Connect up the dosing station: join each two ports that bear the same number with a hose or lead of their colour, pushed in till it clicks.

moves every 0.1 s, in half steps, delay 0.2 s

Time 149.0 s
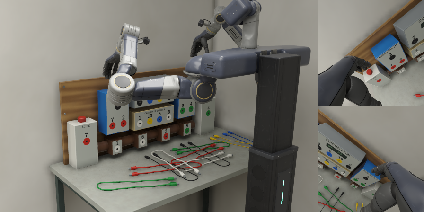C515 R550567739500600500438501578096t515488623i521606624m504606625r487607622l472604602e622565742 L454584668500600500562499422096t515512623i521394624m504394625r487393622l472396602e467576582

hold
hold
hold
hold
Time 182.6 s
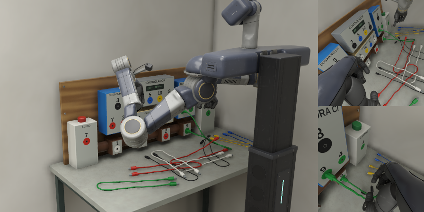C515 R559640752462592513565516574013t517527606i517567608m506543574r490540566l479539559e635596740 L486616657527596496489499401024t517479607i516423608m506456574r490460567l478461560e481618577

L561604497497542492500i501505500e543554511
L562604495496546486500i500503500e541548514
L559606495495546485500t501498500i500503500e534540519
L558606497493546486500t501496500e525532524
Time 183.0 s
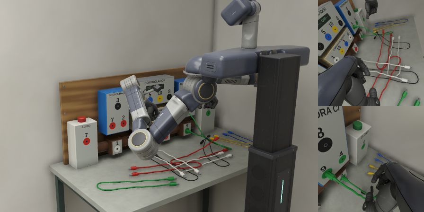C515 R559641752462592513566516574013t517527606i517567608m506543574r490540566l479539559e635596740 L499640657527595484460496409018t516476606i517431608m506456574r490460567l478461560e490630578

L558606497493548486500i500504499m500500499r500500499l501500499e515524529
L558606497490548487500t501490497i502511495m500500497r500500497l501500498
L555600497491544489500t500498499i501503499m499500500r500500499l501500500
L549588498492538491500t500501501i500496502m500500501r500500501l500500501
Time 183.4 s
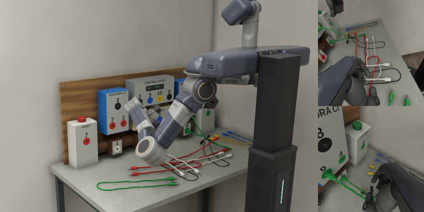C515 R559641752462592513566516574013t517527606i517567608m506543574r490540566l479539559e635596740 L512663656529590469430498429012t517473606i518435607m507456574r490460566l479461559e494636584

L538566498494530492500i499493503m500500502
L525542498495518496500
L513522498498510499500
Lt500501500
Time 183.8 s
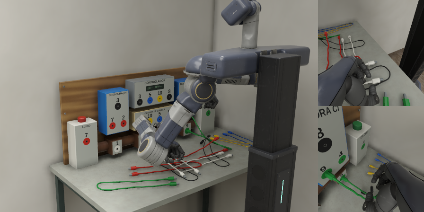C515 R559641752462592513566516574013t517527606i517567608m506543574r490540566l479539559e635596740 L522680655526586456413500450012t517472606i518434608m506456574r490460566l479461560e495639592

hold
hold
hold
hold
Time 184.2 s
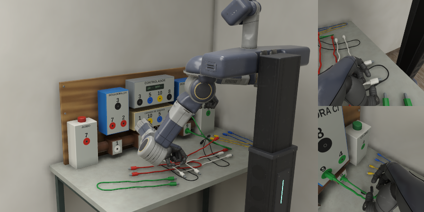C515 R559641752462592513566516574013t517527606i517567608m506543574r490540566l479539559e635596740 L522682655525586455412500453013t518473606i518433608m506456574r490460567l479461560e495639593

hold
R500500497 L498498499
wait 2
L501502498
L507508498503500503500
L517518499509500505500
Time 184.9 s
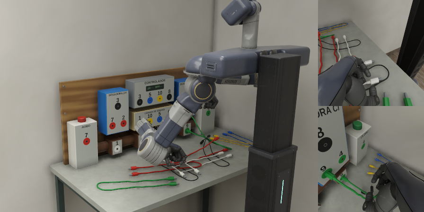C515 R559641752462592513566516574013t517527606i517567608m506543574r490540566l479539559e635596740 L522682655525586455412500452013t518473606i518433608m506456574r490460567l479461560e495639593

L525528498513502506500e519510484
L530538499515504507500e521510484
L521538500512502508500
L513534500t500496500i500504500
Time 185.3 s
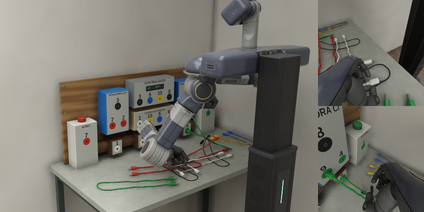C515 R559641752462592513566516574013t517527606i517567608m506543574r490540566l479539559e635596740 L526687655521590461412500453013t518473606i518433608m506456574r490460567l479461560e499641590

L506526500t500495500i500505500
L504518498i500505500
Li501505500
L500502497i501505500
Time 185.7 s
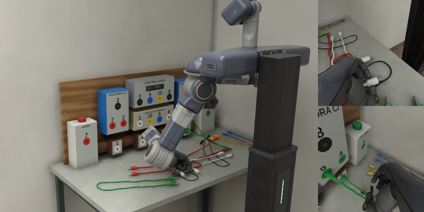C515 R559641752462592513566516574013t517527606i517567608m506543574r490540566l479539559e635596740 L528694656519591464411500454008t518469606i518437608m506456574r490460566l479461560e501642589

Li501505500
Lt501491496i502511494m500500499r500499498l500500499
Lt502479488i504521485m500500497r500500497l501500497
Lt504470480i506527477r500500497
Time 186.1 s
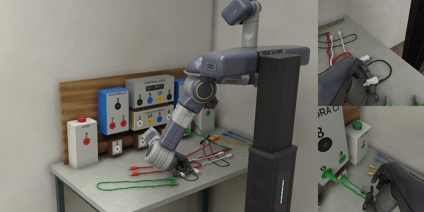C515 R559641752462592513566516574013t517527606i517567608m506543574r490540566l479539559e635596740 L528695656519592464411500454004t518468606i519441609m506456574r490460566l479461560e501642589

Lm500500497r500500497l501499497
L501500498m500500497r500500497l501499497
Lm500500497r500500497
L501494498m500500497r500500497l500500498
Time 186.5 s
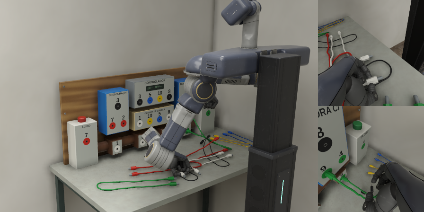C515 R559641752462592513566516574013t517527606i517567608m506543574r490540566l479539559e635596740 L528695655518592464411500454002t518466605i519441608m506456571r490460563l479460556e501642589

L501486498
L501468498i507529477m500500497r500499497l500500498
L501446498
L499436502500494500500t505472479m500500497r500499498l500499498
